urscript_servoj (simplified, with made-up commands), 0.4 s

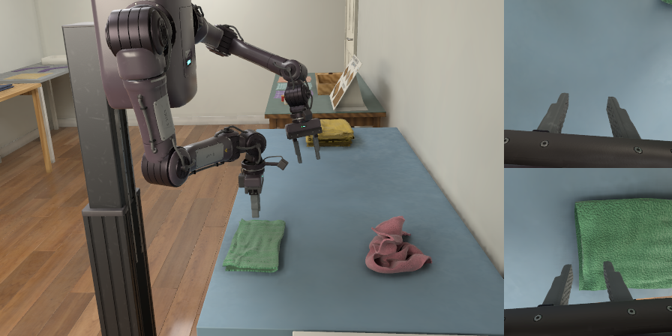R joints 3 -6 -67 81 41 -87 28, 276 116 830, 2 -3 -100, -2 -100 3, 40. L joints 39 71 -63 100 -57 -12 27, 440 332 921, 17 -18 -97, -98 -17 -14, 50. Torso joints 872. Base. Camera 378 -1250 1446, -8 94 -33, 100 7 -4
right: servoj([0.0481, -0.1021, -1.1735, 1.4099, 0.7083, -1.5271, 0.4889])
right: rq_move(163)
left: servoj([0.6780, 1.2477, -1.0917, 1.7506, -0.9972, -0.2081, 0.4745])
left: rq_move(139)
set_torso([0.872])
set_base([0.000, 0.000, 0.0000])

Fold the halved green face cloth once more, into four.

right: servoj([0.0640, -0.1178, -1.2147, 1.3223, 0.7178, -1.4702, 0.5240])
